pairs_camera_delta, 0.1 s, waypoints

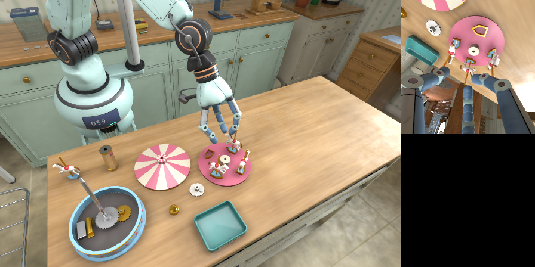R 69 -9 585, 33 85 41, 73 -51 46, 34, tips 0 -45 147, 14 8 147, -13 8 147. Base. Camera 548, 3 -70 -71

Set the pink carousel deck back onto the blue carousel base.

position x=+18 y=-1 z=+7 rotation rx=-2.9 ry=-5.9 rz=-5.0 grip=-1 thumb thumb_x=+0 thumb_y=+0 thumb_z=+0 index index_x=+0 index_y=+0 index_z=+0 middle middle_x=-1 middle_y=+1 middle_z=+0 | base forward=+0 left=+0 turn_left=+0.0
